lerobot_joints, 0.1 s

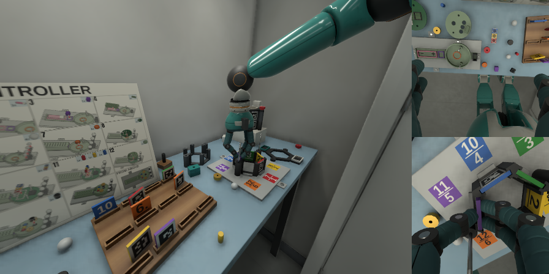R joints 83 86 -96 102 92 -64 154, 411 -424 68, -4 -6 -100, -51 -86 8, 0, tips 0 -10 145, 12 7 147, -12 7 146. L joints 121 64 -89 107 -64 86 -24, 415 143 322, 0 0 -100, 0 -100 0, 126, tips 0 75 145, 12 -74 147, -12 -74 147. Torso joints 477. Base. Head -42 21. Camera 177 -62 289, 69 -63 -36, -67 -74 0
{"right_j1.pos": 82.8, "right_j2.pos": 86.4, "right_j3.pos": -96.2, "right_j4.pos": 102.4, "right_j5.pos": 92.1, "right_j6.pos": -64.3, "right_j7.pos": 153.6, "right_grip.pos": 0, "right_thumb_x.pos": 0.0, "right_thumb_y.pos": -10.5, "right_thumb_z.pos": 144.7, "right_index_x.pos": 11.5, "right_index_y.pos": 6.9, "right_index_z.pos": 146.6, "right_middle_x.pos": -11.5, "right_middle_y.pos": 7.0, "right_middle_z.pos": 146.4, "left_j1.pos": 121.0, "left_j2.pos": 64.2, "left_j3.pos": -88.9, "left_j4.pos": 107.2, "left_j5.pos": -63.6, "left_j6.pos": 86.1, "left_j7.pos": -24.3, "left_grip.pos": 100, "left_thumb_x.pos": 0.0, "left_thumb_y.pos": 75.1, "left_thumb_z.pos": 145.4, "left_index_x.pos": 11.5, "left_index_y.pos": -74.0, "left_index_z.pos": 146.6, "left_middle_x.pos": -11.5, "left_middle_y.pos": -74.0, "left_middle_z.pos": 146.6, "t1.pos": 476.5, "forward.pos": 0.0, "left.pos": 0.0, "turn_left.pos": 0.0, "pan.pos": -42.0, "tilt.pos": 21.0}

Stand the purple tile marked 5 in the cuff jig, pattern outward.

{"right_j1.pos": 82.8, "right_j2.pos": 86.4, "right_j3.pos": -96.2, "right_j4.pos": 102.5, "right_j5.pos": 92.1, "right_j6.pos": -64.3, "right_j7.pos": 153.6, "right_grip.pos": 3, "right_thumb_x.pos": 0.0, "right_thumb_y.pos": -12.5, "right_thumb_z.pos": 144.7, "right_index_x.pos": 11.5, "right_index_y.pos": 9.9, "right_index_z.pos": 146.6, "right_middle_x.pos": -11.5, "right_middle_y.pos": 10.0, "right_middle_z.pos": 146.4, "left_j1.pos": 121.0, "left_j2.pos": 64.2, "left_j3.pos": -88.9, "left_j4.pos": 107.2, "left_j5.pos": -63.6, "left_j6.pos": 86.1, "left_j7.pos": -24.3, "left_grip.pos": 100, "left_thumb_x.pos": 0.0, "left_thumb_y.pos": 75.1, "left_thumb_z.pos": 145.4, "left_index_x.pos": 11.5, "left_index_y.pos": -74.0, "left_index_z.pos": 146.6, "left_middle_x.pos": -11.5, "left_middle_y.pos": -74.0, "left_middle_z.pos": 146.6, "t1.pos": 476.5, "forward.pos": -0.2, "left.pos": -0.2, "turn_left.pos": 0.0, "pan.pos": -42.0, "tilt.pos": 21.0}
